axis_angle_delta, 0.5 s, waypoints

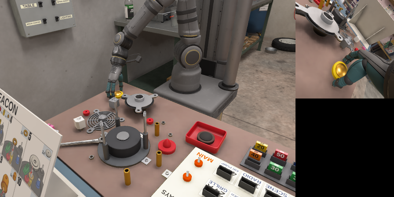R 327 -173 15, 0 0 -100, 97 26 0, 62, tips 12 2 105, 20 76 106, 5 76 105. Base. Camera 852 441 470, -65 -55 -52, -64 77 -2

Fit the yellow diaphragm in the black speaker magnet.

position: -0.1 0.0 -0.2; gripper: 5.5; thumb: 0.1 0.3 0.0; index: 0.0 -0.4 0.0; middle: 0.0 -0.5 0.0
base: 0.0 0.0 0.0
